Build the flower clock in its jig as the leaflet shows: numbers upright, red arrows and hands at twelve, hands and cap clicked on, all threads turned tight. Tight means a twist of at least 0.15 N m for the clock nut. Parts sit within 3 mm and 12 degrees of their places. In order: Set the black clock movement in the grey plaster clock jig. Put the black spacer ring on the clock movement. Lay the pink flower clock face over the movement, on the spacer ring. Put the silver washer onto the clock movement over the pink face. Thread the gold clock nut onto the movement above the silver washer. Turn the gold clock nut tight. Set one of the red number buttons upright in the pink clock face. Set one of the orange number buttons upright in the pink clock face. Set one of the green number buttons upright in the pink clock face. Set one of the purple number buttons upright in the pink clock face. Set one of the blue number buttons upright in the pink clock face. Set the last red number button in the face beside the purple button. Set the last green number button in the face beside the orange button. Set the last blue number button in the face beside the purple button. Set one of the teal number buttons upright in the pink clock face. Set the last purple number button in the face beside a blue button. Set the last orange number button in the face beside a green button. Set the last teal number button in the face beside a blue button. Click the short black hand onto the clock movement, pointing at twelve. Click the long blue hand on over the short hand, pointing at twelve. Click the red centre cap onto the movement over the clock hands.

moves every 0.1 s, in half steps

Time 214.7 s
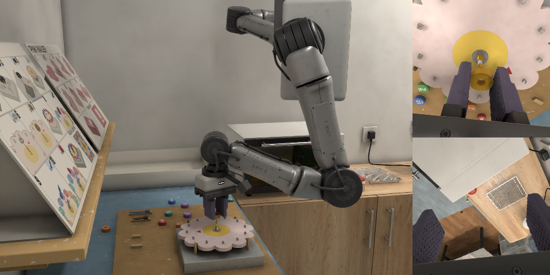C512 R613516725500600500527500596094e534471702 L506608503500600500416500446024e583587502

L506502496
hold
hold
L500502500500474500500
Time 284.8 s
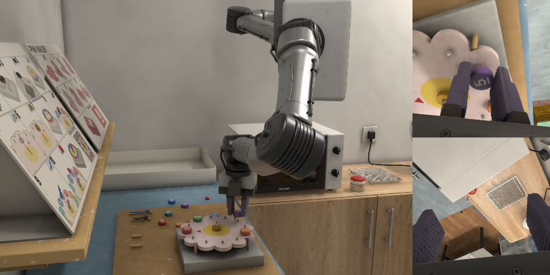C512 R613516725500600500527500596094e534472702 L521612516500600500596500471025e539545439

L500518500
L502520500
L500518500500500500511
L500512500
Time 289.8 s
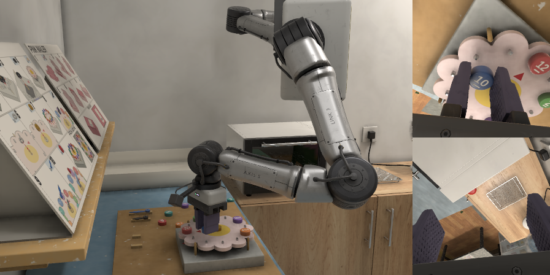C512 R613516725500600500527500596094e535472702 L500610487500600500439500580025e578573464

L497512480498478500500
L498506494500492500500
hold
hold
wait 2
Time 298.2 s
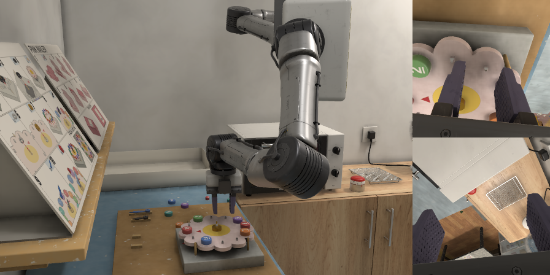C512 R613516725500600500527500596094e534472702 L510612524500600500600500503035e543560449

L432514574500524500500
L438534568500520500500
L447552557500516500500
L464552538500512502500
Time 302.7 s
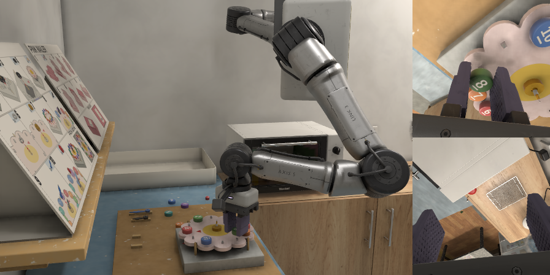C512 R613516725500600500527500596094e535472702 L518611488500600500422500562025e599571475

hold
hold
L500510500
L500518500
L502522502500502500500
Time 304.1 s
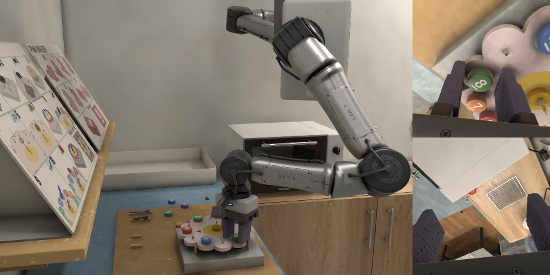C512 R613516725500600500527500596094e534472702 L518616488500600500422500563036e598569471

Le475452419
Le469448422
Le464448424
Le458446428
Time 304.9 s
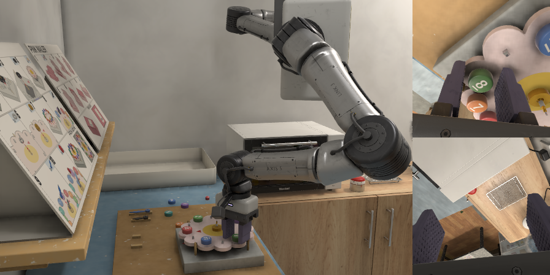C512 R613516725500600500527500596094e534472702 L518616488500600500422500563036e580546440

Le433444454
Le430444460
Le426444466
Le426448474
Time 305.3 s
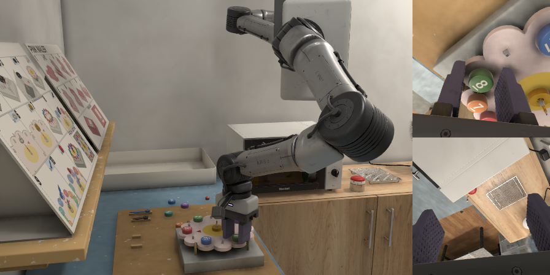C512 R613516725500600500527500596094e534472702 L518616488500600500422500563036e565534431

Le429452480
Le427456488
Le431458492
Le440464495
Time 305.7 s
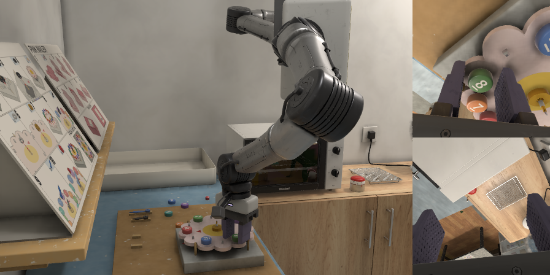C512 R613516725500600500527500596094e534472702 L518616488500600500422500563036e550524428

Le446470499
Le454474501
Le460480504
L498492504e468480502
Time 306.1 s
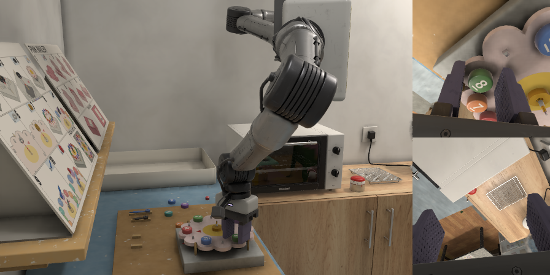C512 R613516725500600500527500596094e534472702 L518616488500600500422500563036e539518428

L495472512500498500500
L486460531500496500500
L474462562500494500500
L463476586500490500500
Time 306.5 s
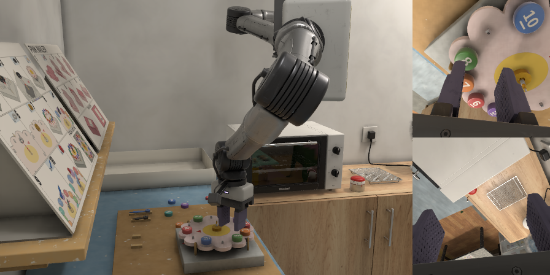C512 R613516725500600500527500596094e534472702 L516610492500600500421500561036e538521429

L460490598500488500500
L458500601500490500500
L456510599500490500500e485630581
L455516597500490500500e465608586
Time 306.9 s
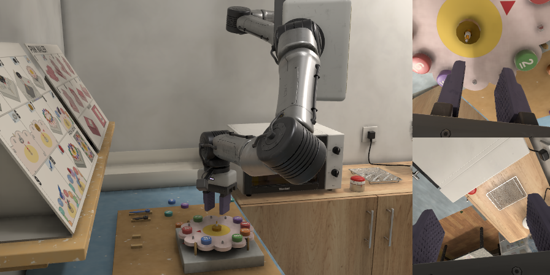C512 R613516725500600500527500596094e534472702 L506609516500600500416500554036e539551443

L456520597500490500500e461594590
L457522595500490500500
L459522595500490500500
L460522596500490502500
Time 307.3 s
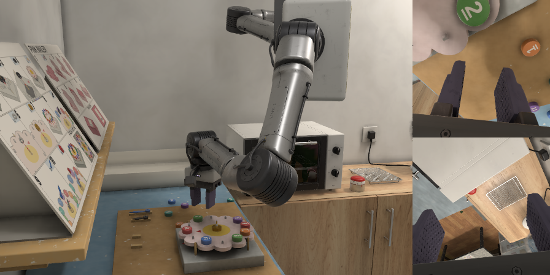C512 R613516725500600500527500596094e534472702 L496613537501600500412501547036e531570464

L458522597500490502500
L457524595500490500500
L457524595500488500500
L459522595500488500500e466522596
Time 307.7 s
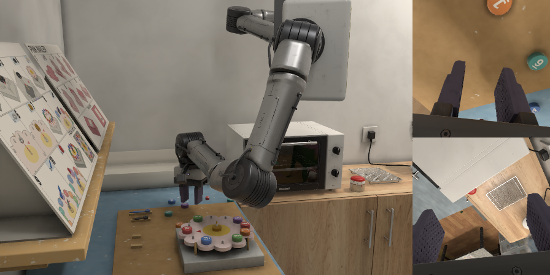C512 R613516725500600500527500596094e534472702 L487618558501600499408501540036e524580486

L457522595502490502500
L457522595502490502500
L459522595500490500500
L460522596500490500500
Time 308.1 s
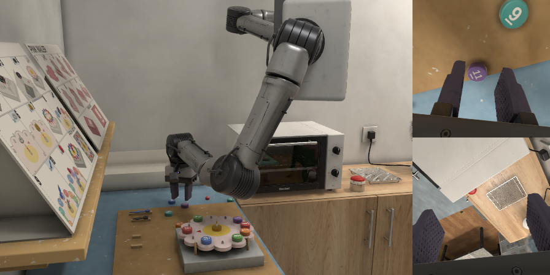C512 R613516725500600500527500596094e534472702 L478623579501600500405501532036e518582508

L457520595500490502500
L463518584502492502500e473484586
L472516566502492500500e478482565
L480510539
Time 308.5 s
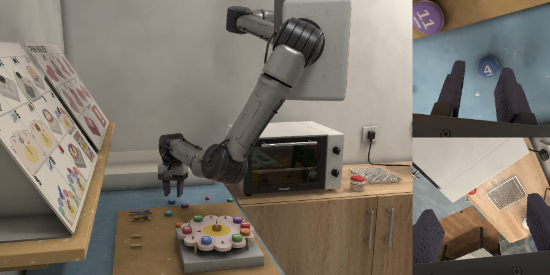C512 R613516725500600500527500596094e534472702 L470627598501600500403501526036e512579528

L491504517
hold
hold
hold
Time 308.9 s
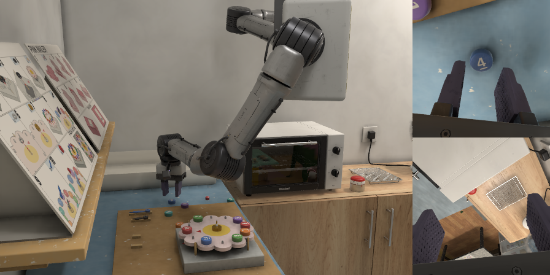C512 R613516725500600500527500596094e534472702 L469628600500600500403500525036e511578530

L500522492
L499540486500500500480
L501534490
hold
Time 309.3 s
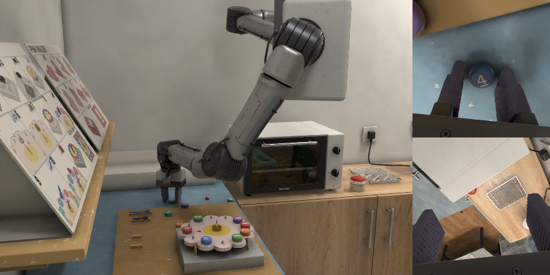C512 R613516725500600500527500596094e534472702 L469634598501600500403501526036e512579529

L500502500
hold
hold
hold
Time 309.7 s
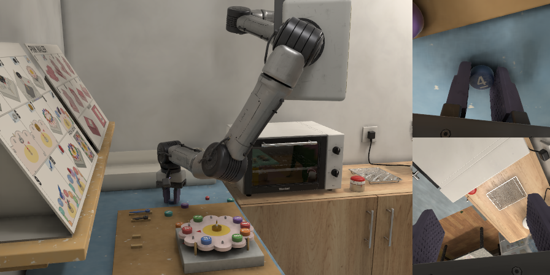C512 R613516725500600500527500596094e534472702 L469634598500600500403500526025e513579529

hold
hold
L505482490500506500500
L514462473500516500500
L529456446500532500500
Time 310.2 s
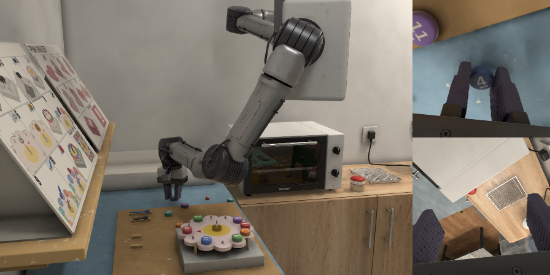C512 R613516725500600500527500596094e534472702 L471629594500600500406500534025e513579525

L544458425500548500500
L553468411500556500500e502496390
L555476407500560500500
L553480407498560498500
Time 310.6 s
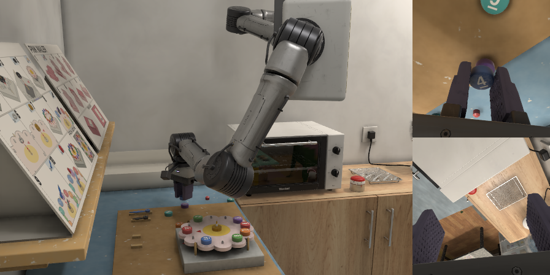C512 R613516725500600500527500596094e535471702 L482622575499600500428499569025e514579502

L555482407498560498500
L555482407500560498500
L555480405500560498500
L555480407500560498500
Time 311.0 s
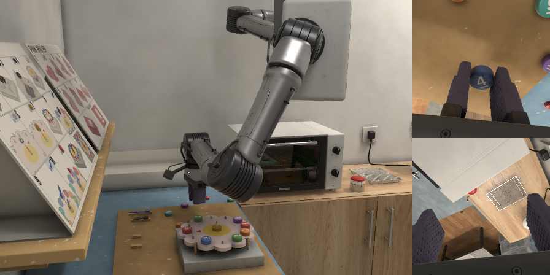C512 R613516725500600500527500596094e535471702 L494617554500600500465500594025e516572479

L555480407500560500500e508438395
L555482407500560500500
L553480407500560498500
L553480409500558498500
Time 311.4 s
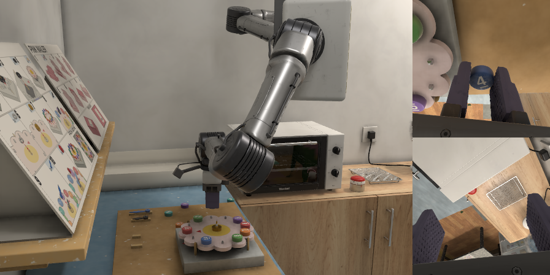C512 R613516725500600500527500596094e535472702 L506613534500600500510500599025e519558457

L549482415500554500500
L538492436498542500500
L526500458500528500500
L511502483500512500500
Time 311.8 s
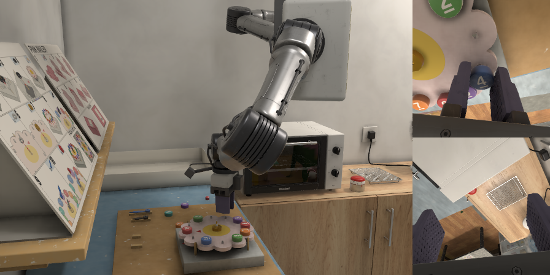C512 R613516725500600500527500596094e535472702 L513611522500600500537500593025e523544444

hold
hold
L498500500500500500500
hold
L500506500
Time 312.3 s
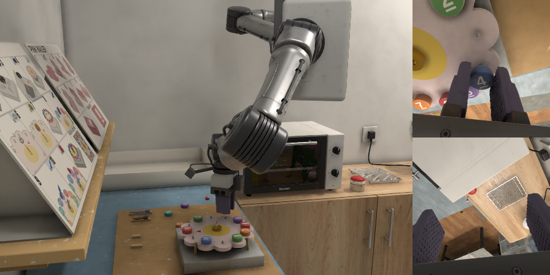C512 R613516725500600500527500596094e535472702 L513611522500600500538500593025e523544444

L500516500500502500500
L502520500
L500520500
L500514500500500500511
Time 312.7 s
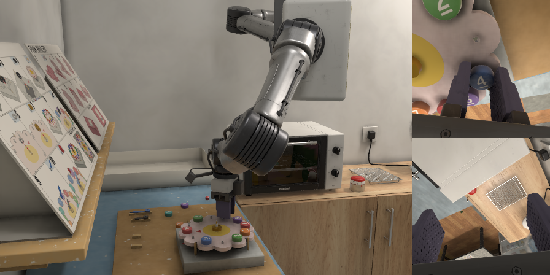C512 R613516725500600500527500596094e534472702 L513615522500600500538500592025e524545444

L500506500
hold
hold
hold
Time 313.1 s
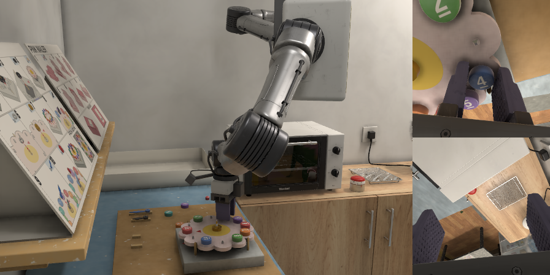C512 R613516725500600500527500596094e534472702 L513616522500600500538500592029e524545444

hold
hold
hold
L501484512500504500500
L502470528500508500500
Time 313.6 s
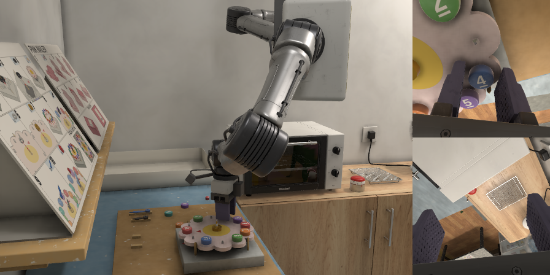C512 R613516725500600500527500596094e534472702 L513615522500600500539500592036e524546445

L505478560500518500500
L509498590500528500500
L512514607500532500500e467580592
L512522607500532500500e468572598
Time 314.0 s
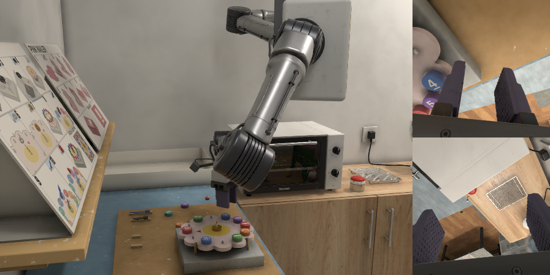C512 R613516725500600500527500596094e534472702 L515613540500600500555500583036e518559458

L510524604500532500500e474564600
L512526601500532500500e478556601
L514526603500532500500e478548603
L512526603500532500500
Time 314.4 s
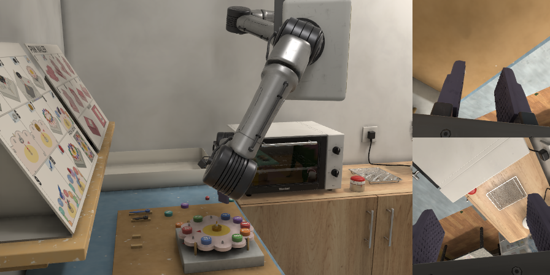C512 R613516725500600500527500596094e534472702 L518619562500600499574500567036e513571481

L510526604502532500500
L512526603502532500500
L512526601500532500500
L510524598500530500500
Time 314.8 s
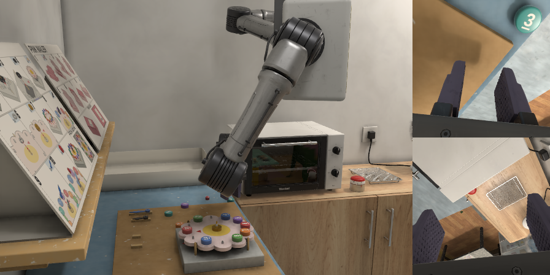C512 R613516725500600500527500596094e534472702 L520625585500600500588500547036e510577504

L508518578500524500500
L507512554502516500500
L503506526502508500500
hold
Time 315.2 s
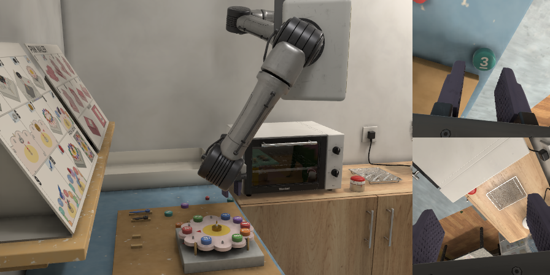C512 R613516725500600500527500596094e534472702 L521628597500600500594500535036e510578517

L500500500500500500500
hold
L500504502
L498522506
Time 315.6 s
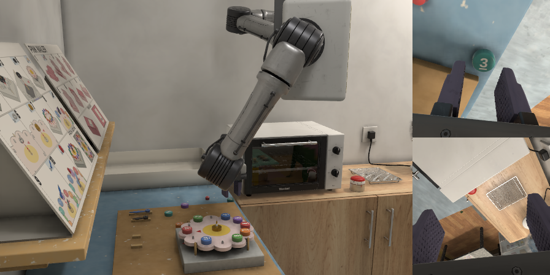C512 R613516725500600500527500596094e534472702 L521628598500600500594500535036e510578517

L499538512500500500480e503502514
L499530510
L498512504
hold
